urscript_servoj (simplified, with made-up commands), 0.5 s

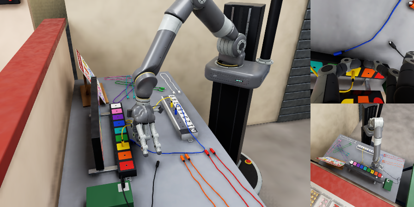R joints 21 44 4 99 -4 30 -88, 653 -174 856, 21 1 -98, 50 86 11, 6, tips 0 -16 158, 30 122 160, 0 13 160, -30 125 157. Torso joints 779. Base. Camera 1370 367 1535, -74 -47 -48, -53 85 -1
servoj([0.3714, 0.7630, 0.0688, 1.7348, -0.0722, 0.5211, -1.5421])
rq_move(246)
set_thumb([0.000, -0.016, 0.158])
set_index([0.030, 0.122, 0.160])
set_middle([0.000, 0.013, 0.160])
set_ring([-0.030, 0.125, 0.157])
set_torso([0.779])
set_base([0.000, 0.000, 0.0000])

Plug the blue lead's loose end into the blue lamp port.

servoj([0.3752, 0.8472, 0.0739, 1.7177, -0.0598, 0.4433, -1.5220])
rq_move(245)
set_index([0.030, 0.125, 0.156])
